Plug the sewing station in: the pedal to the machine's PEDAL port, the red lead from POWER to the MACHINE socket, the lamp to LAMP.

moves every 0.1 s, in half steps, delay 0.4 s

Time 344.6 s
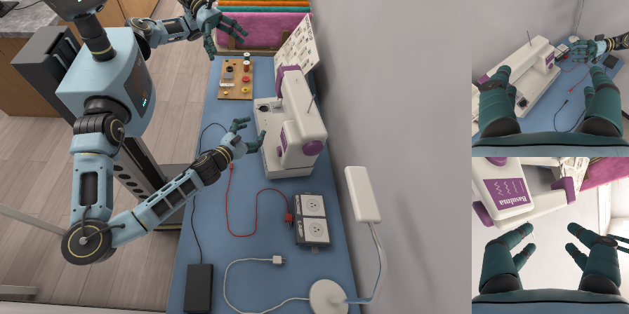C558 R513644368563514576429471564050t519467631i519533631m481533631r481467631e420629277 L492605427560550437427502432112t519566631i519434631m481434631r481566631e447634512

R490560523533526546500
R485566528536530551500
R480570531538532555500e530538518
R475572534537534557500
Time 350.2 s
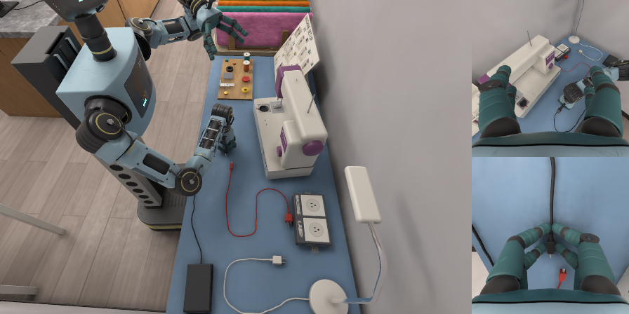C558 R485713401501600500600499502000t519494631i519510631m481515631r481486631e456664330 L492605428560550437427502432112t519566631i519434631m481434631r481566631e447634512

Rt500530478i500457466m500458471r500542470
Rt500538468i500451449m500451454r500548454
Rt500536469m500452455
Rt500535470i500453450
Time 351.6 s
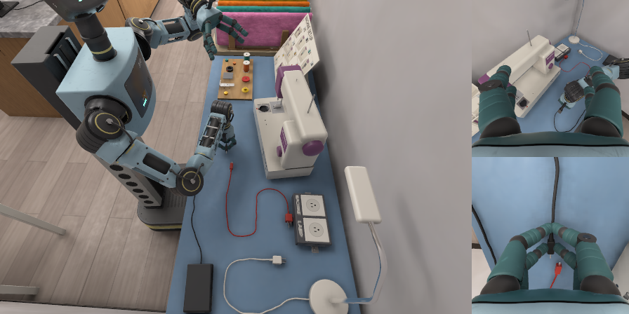C558 R486708401503600501599497510000t519498630i519507631m481512631r481490631e458661329 L492605428560550437427502432112t519566631i519434631m481434631r481566631e447634512

R537494471493432474500
R537496471490430481500
R540498472485430488500
R538500473479430495500
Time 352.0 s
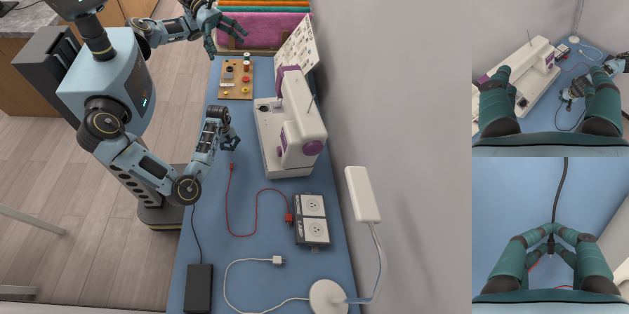C558 R492705397518598510587479545000t519498630i519507631m481512631r481490631e458657319 L492605427560550437427502432112t519566631i519434631m481434631r481566631e447634512

R539502475477430503500
R539504475475432513500
R539504475476436519500
R535502477477440526500
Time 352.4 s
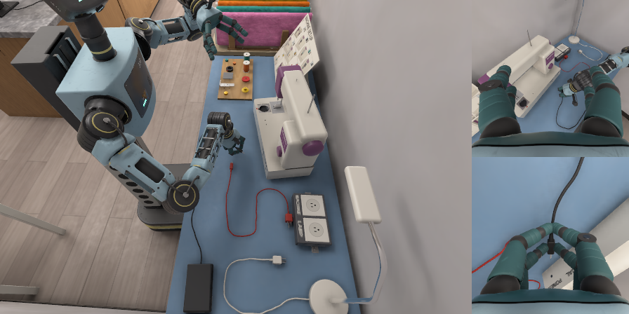C558 R499704392525596515557473578000t519498630i519507631m481512631r481490631e458652312 L492605427560550437427502432112t519566631i519434631m481434631r481566631e447634512

R530502480482446525500
R524504485484454522500
R515508490490464515500
R506510494495472507500
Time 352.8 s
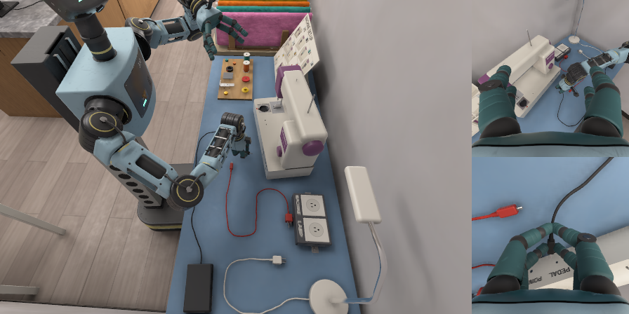C558 R505705388514599509521488597000t519498630i519507631m481512631r481490631e463647314 L492605427560550437427502432112t519566631i519434631m481434631r481566631e447634512

R501506497498482501500
R499502498
hold
R502498499
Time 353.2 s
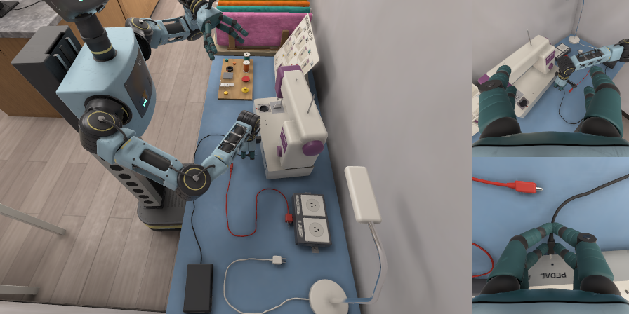C558 R510706385499600501493499600000t519498630i519507631m481512631r481490631e467644321 L492605428560550437427502432112t519566631i519434631m481434631r481566631e447634512

hold
hold
hold
R497500499
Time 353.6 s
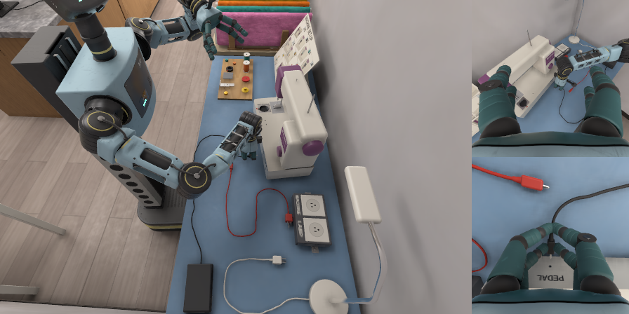C558 R510707384498600500485499599000t519498630i519507631m481512631r481490631e468644322 L492605427560550437427502432112t519566631i519434631m481434631r481566631e447634512

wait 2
R502500499
R506500499498500501500
R509498500
R510498502
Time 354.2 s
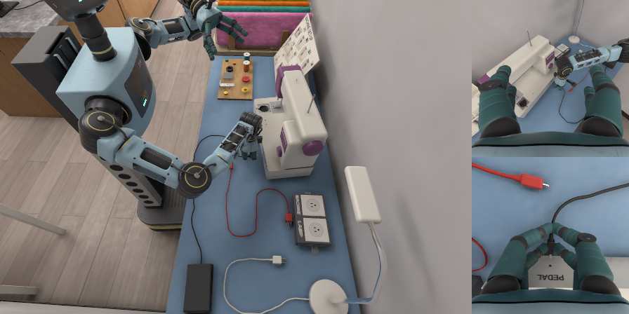C558 R511707384498600500485499599000t519498630i519507631m481512631r481490631e468644322 L492605428560550437427502432112t519566631i519434631m481434631r481566631e447634512

R510498502
R508500503
R507500501
R507500501
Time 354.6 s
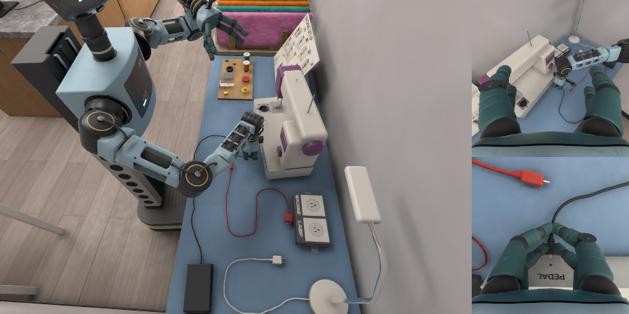C558 R512707384498600500485500599000t519498630i519507631m481512631r481490631e468644323 L492605428560550437427502432112t519566631i519434631m481434631r481566631e447634512

R507498501
R509498500
R510498502
R510500502
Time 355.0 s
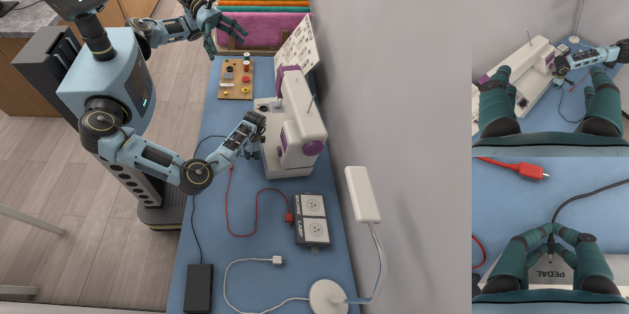C558 R514707385497600500485500599000t519498630i519507631m481512631r481490631e469643324 L492605428560550437427502432112t519566631i519434631m481434631r481566631e447634512

R510500502
R511498499
R512498501
R514500501
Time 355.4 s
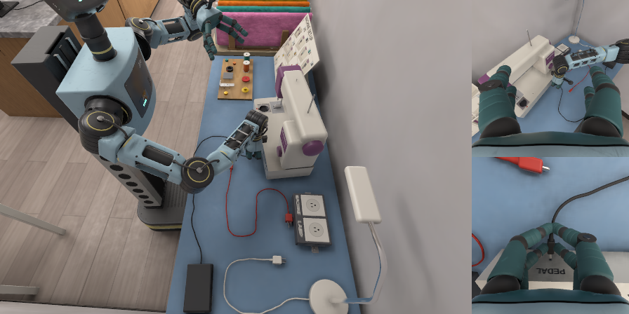C558 R516707385497600500485500599000t519498630i519507631m481512631r481490631e469643326 L492605428560550437427502432112t519566631i519434631m481434631r481566631e447634512

R516500501
R516500501
R516500501
R519500501
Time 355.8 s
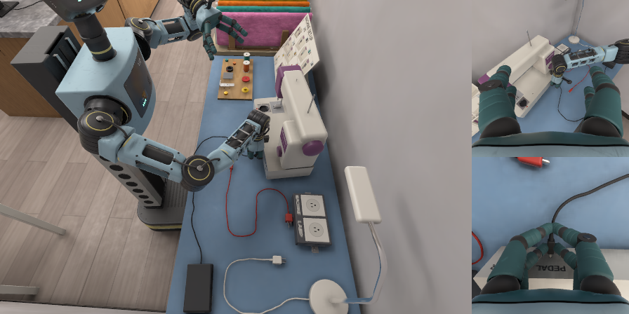C558 R517707385497600500485500599000t519498630i519507631m481512631r481490631e470643327 L492605427560550437427502432112t519566631i519434631m481434631r481566631e447634512

R523500501
R522500502
R519500501
R516502501
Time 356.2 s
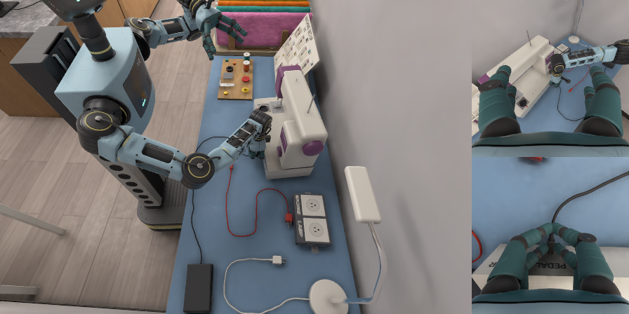C558 R519707385497600500485500599000t519498630i519507631m481512631r481490631e470643329 L492605427560550437427502432112t519566631i519434631m481434631r481566631e447634512

R513502500e505490502
R509502500e503492496
R504502498
R499502498
